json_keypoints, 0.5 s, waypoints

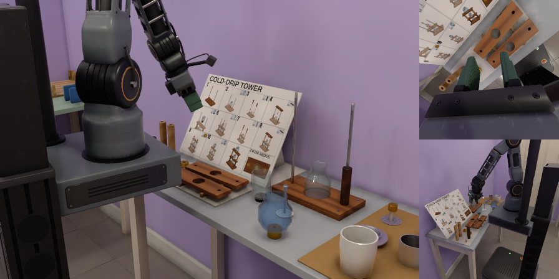R 353 132 249, 40 -16 -90, -43 -90 -3, 38. Base. Camera -277 -985 588, 49 81 -33, 85 -52 -2
{"arm": {"points": [305.2, 151.0, 357.5, 365.1, 157.7, 249.8, 340.5, 105.6, 248.3]}, "base": [0.0, 0.0, 0.000]}

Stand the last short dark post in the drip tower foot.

{"arm": {"points": [235.8, 301.8, 309.8, 308.4, 278.3, 212.8, 278.0, 229.8, 218.9]}}
